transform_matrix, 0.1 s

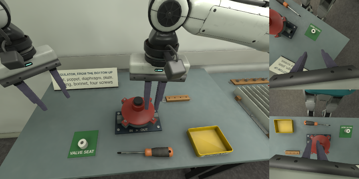R 380 -54 181, -2 0 -100, 5 100 0, 19. L 403 267 177, 0 0 -100, -70 71 0, 64. Base. Head 0 46. Camera 151 0 487, 70 0 -72, 0 -100 0
right matrix: -0.999 0.048 -0.020 0.380 0.048 0.999 -0.002 -0.054 0.020 -0.003 -1.000 0.181; gripper: 0.019
left matrix: -0.712 -0.702 -0.001 0.403 -0.702 0.712 -0.002 0.267 0.002 -0.001 -1.000 0.177; gripper: 0.064
base: 0.000 0.000 0.000
head: 0.000 0.801

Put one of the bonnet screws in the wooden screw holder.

right matrix: -0.952 0.305 -0.011 0.405 0.305 0.952 0.002 -0.055 0.012 -0.001 -1.000 0.181
left matrix: -0.712 -0.702 -0.001 0.403 -0.702 0.712 -0.002 0.267 0.003 -0.001 -1.000 0.177
head: -0.003 0.800
